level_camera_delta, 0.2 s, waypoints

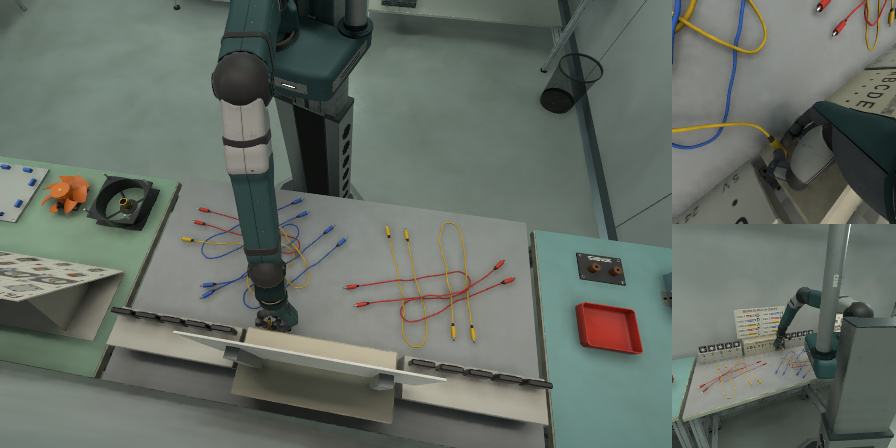R -185 901 146, -59 71 -39, 80 57 -17, 2, tips 20 33 107, 19 54 108, 6 45 62. Base. Camera 943, -1 90 44, 100 1 0

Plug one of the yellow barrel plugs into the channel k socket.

R499499497500500500498t499512492i504485490m500500500 B500500500
